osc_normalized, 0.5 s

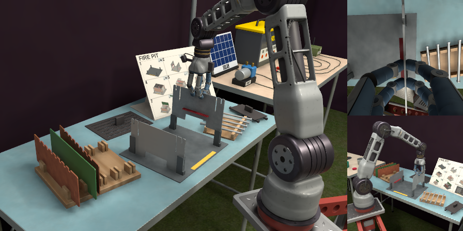R 347 -518 192, 1 1 -100, -86 -51 -1, 0, tips 18 -6 145, 18 6 146, -18 6 146, -18 -6 146. Base. Camera 972 585 681, -39 -82 -42, -91 41 6

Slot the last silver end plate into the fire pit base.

[0.005, -0.009, -0.076, 0.008, 0.012, -0.001, 1.00, 0.000, 0.000, 0.000, 0.000, 0.000, 0.000, 0.000, 0.000, 0.000, 0.000, 0.000, 0.000, 0.000, 0.000, 0.000]
